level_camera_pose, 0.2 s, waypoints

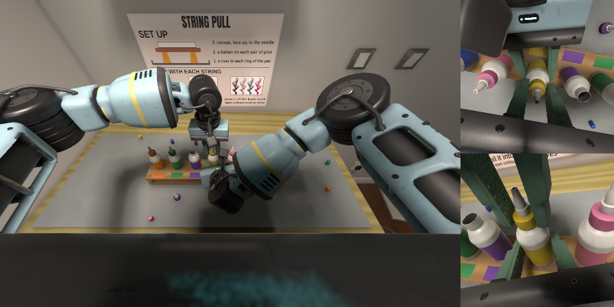R -61 458 339, -25 46 85, 96 2 27, 38. L -61 400 341, 0 100 0, -100 0 4, 25. Base. Head 0 50. Camera 1410, 0 77 64, 100 0 0
R485615335475546585596502527038 L485600335500600500400500504025 B500500500 E500500

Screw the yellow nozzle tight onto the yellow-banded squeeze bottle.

R485615335475546585596502527033 L485600335500600500400500503020
